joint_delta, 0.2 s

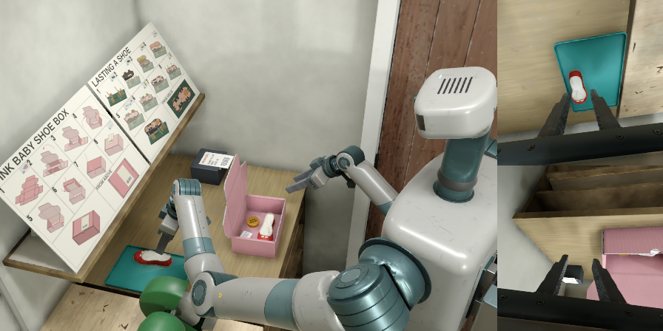R joints 8 14 10 108 27 -73 -15, 659 -348 986, 71 15 -68, -20 98 0, 50. L joints 51 6 -44 63 16 -88 58, 802 121 985, 36 17 -92, -41 91 1, 43. Torso joints 925. Base. Camera -138 740 2159, 53 -57 -63, -75 -66 -4

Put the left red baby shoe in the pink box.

R499500500501501500500500 L528491512409505557474500 B500500500
